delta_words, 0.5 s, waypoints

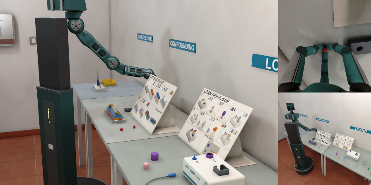R 132 640 2226, 0 100 0, -94 0 33, 14, tips 0 -15 152, 13 8 153, -13 7 152. Base. Camera 655, 0 23 97, 100 0 0

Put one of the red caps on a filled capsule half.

R up 12 near 1 tipaway 0 close 14t500507496i490494494m511494494 B500500500
